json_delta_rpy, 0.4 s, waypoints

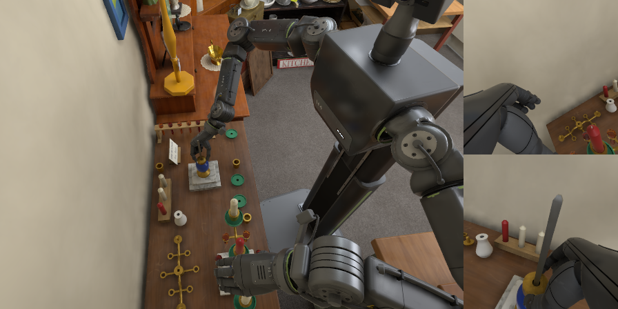R 480 -185 135, 10 49 -87, 98 -21 -1, 20, tips 12 16 104, 12 59 106, 6 38 53, -9 36 47, -18 35 43. L 476 281 420, 3 -27 -96, -98 17 -8, 81, tips 13 10 103, 18 -89 104, 3 -90 105, -11 -90 102, -24 -88 86. Base. Camera 534 386 951, -17 -55 -81, -95 30 0

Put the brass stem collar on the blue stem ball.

{"right": {"position": {"x": 0.0, "y": -0.5, "z": -4.5}, "rotation": {"roll": -0.1, "pitch": 0.0, "yaw": -0.2}, "grip": 0.06, "thumb": {"thumb_x": 0.0, "thumb_y": 6.0, "thumb_z": -1.0}, "index": {"index_x": 1.0, "index_y": -7.0, "index_z": -1.0}, "middle": {"middle_x": 0.0, "middle_y": -0.4, "middle_z": 0.0}, "ring": {"ring_x": -0.1, "ring_y": 0.2, "ring_z": -0.1}, "little": {"little_x": 0.3, "little_y": 0.0, "little_z": -0.1}}, "left": {"position": {"x": 0.0, "y": 0.1, "z": -0.1}}, "base": {"forward": 0.0, "left": 0.2, "turn_left": 0.0}}
